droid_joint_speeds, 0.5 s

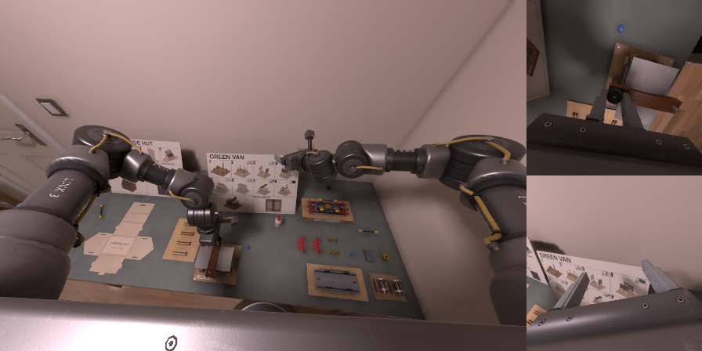R joints 81 31 -103 108 -18 -50 -73, 645 -73 329, 78 36 -50, 42 -91 0, 94. L joints 81 25 -126 115 -56 -24 -95, 376 196 115, 0 -1 -100, -100 3 0, 25. Torso joints 934. Base. Camera 128 4 805, 64 3 -76, 4 -100 0

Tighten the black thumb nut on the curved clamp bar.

[0.00, 0.00, 0.00, -0.01, 0.00, 0.00, 0.00, 0.15, -0.02, 0.01, 0.03, -0.01, -0.02, 0.00, -1.17, 1.00, 0.001, 0.000, 0.000, 0.000]
